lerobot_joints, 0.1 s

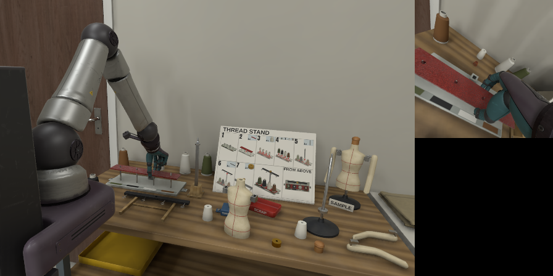R joints -9 44 -15 106 118 14 -111, 591 10 74, -1 6 -100, 100 0 -1, 49, tips 15 15 124, 23 78 125, 7 79 125, -11 43 56, -22 42 51. Torso joints 711. Base. Camera -409 -461 507, 94 23 -24, 24 -97 5
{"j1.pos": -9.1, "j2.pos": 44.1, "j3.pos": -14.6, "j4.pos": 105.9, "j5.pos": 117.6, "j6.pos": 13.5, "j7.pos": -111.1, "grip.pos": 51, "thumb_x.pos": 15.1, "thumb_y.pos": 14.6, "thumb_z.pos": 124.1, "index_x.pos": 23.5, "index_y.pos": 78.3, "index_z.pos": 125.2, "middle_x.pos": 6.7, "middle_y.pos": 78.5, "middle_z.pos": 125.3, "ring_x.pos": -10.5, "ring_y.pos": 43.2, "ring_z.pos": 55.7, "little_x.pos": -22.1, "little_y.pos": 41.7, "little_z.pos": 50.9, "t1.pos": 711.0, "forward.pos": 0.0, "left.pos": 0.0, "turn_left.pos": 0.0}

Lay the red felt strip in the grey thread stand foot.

{"j1.pos": -13.7, "j2.pos": 50.2, "j3.pos": -20.2, "j4.pos": 105.0, "j5.pos": 126.5, "j6.pos": 18.8, "j7.pos": -116.0, "grip.pos": 35, "thumb_x.pos": 16.0, "thumb_y.pos": 26.7, "thumb_z.pos": 122.5, "index_x.pos": 23.2, "index_y.pos": 72.1, "index_z.pos": 124.9, "middle_x.pos": 6.5, "middle_y.pos": 72.8, "middle_z.pos": 124.3, "ring_x.pos": -10.3, "ring_y.pos": 42.6, "ring_z.pos": 55.8, "little_x.pos": -21.6, "little_y.pos": 41.7, "little_z.pos": 50.9, "t1.pos": 711.0, "forward.pos": -0.1, "left.pos": -0.2, "turn_left.pos": 0.0}
